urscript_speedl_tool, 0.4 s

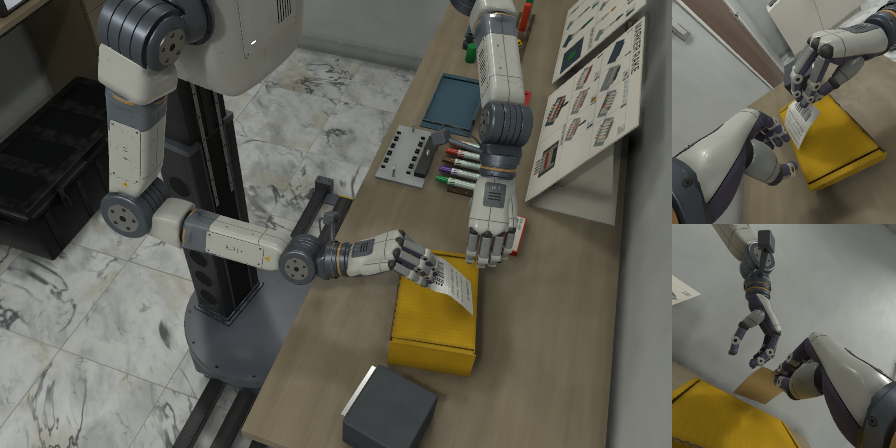R 159 825 653, 89 42 -17, 41 -91 -8, 0, tips 15 39 124, 21 48 125, 4 51 125, -12 47 121, -27 49 110. L 242 830 698, 0 100 0, 19 0 98, 32, tips 15 -23 125, 21 -70 126, 4 -70 125, -13 -71 122, -27 -73 109. Base. Camera 986, 0 74 67, 100 0 0

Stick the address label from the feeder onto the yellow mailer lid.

speedl(in_tool([0.005, -0.032, 0.008, 0.13, 0.00, 0.01]), a=5) # right
rq_move(255) # right
set_thumb([0.000, 0.000, 0.000]) # right
set_index([0.000, 0.000, 0.000]) # right
set_middle([0.000, 0.000, 0.000]) # right
set_ring([0.000, 0.000, 0.000]) # right
set_little([0.000, 0.000, 0.000]) # right
speedl(in_tool([0.000, 0.000, 0.000, 0.00, 0.00, 0.00]), a=5) # left
rq_move(168) # left
set_thumb([0.000, 0.000, 0.000]) # left
set_index([0.000, 0.000, 0.000]) # left
set_middle([0.000, 0.000, 0.000]) # left
set_ring([0.000, 0.000, 0.000]) # left
set_little([0.000, 0.000, 0.000]) # left
set_base([0.000, 0.000, 0.000])
